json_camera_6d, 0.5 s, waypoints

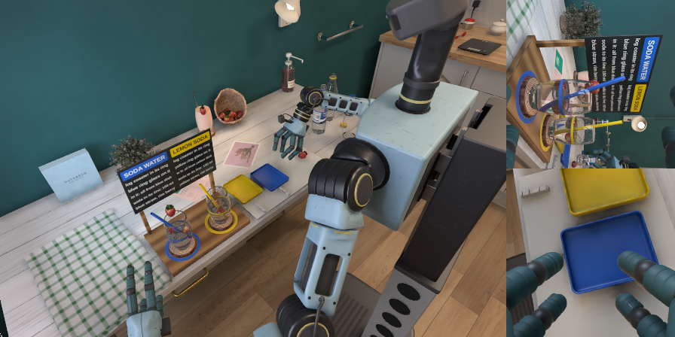R 111 -62 1123, -41 85 32, -47 -50 73, 39, tips 18 -27 131, 19 28 132, -19 28 131, -19 -27 131. L -248 274 704, -28 -57 78, -1 -81 -59, 112, tips 19 66 131, 19 -66 131, -19 -66 131, -19 66 131. Base. Camera 823, -4 -76 -65
{"right": {"position": [0.111, -0.062, 1.123], "rotation": [-0.780, -0.152, -0.607, -0.469, -0.501, 0.727], "gripper": 0.039, "thumb": [0.018, -0.027, 0.131], "index": [0.019, 0.028, 0.132], "middle": [-0.019, 0.028, 0.131], "ring": [-0.019, -0.027, 0.131]}, "left": {"position": [-0.248, 0.274, 0.704], "rotation": [-0.961, 0.171, -0.218, -0.009, -0.806, -0.592], "gripper": 0.112, "thumb": [0.019, 0.066, 0.131], "index": [0.019, -0.066, 0.131], "middle": [-0.019, -0.066, 0.131], "ring": [-0.019, 0.066, 0.131]}, "base": [0.000, 0.000, 0.000]}

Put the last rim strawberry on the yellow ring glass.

{"right": {"position": [0.229, -0.097, 1.248], "rotation": [-0.934, 0.107, -0.341, -0.332, -0.609, 0.720], "gripper": 0.039, "thumb": [0.018, -0.028, 0.131], "index": [0.019, 0.028, 0.132], "middle": [-0.019, 0.028, 0.131], "ring": [-0.019, -0.028, 0.131]}, "left": {"position": [-0.248, 0.273, 0.704], "rotation": [-0.961, 0.170, -0.219, -0.008, -0.807, -0.591], "gripper": 0.112, "thumb": [0.019, 0.066, 0.131], "index": [0.019, -0.066, 0.131], "middle": [-0.019, -0.066, 0.131], "ring": [-0.019, 0.066, 0.131]}, "base": [0.000, 0.000, 0.000]}
